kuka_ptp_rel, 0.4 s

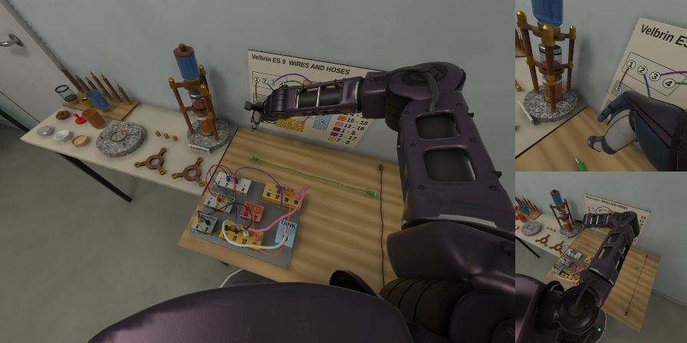R joints 94 28 -119 87 53 -34 99, 613 -32 186, 3 39 -92, 100 -8 0, 16, tips 12 20 105, 13 59 106, 5 37 62, -8 34 55, -18 33 50. Torso joints 720. Base. Head -5 57. Camera 122 -7 647, 54 -4 -84, -8 -100 0

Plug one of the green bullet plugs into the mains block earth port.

PTP_REL {A1 -16.94, A2 1.99, A3 8.80, A4 0.56, A5 -26.82, A6 -6.35, A7 26.02}
GRIP(15.4)
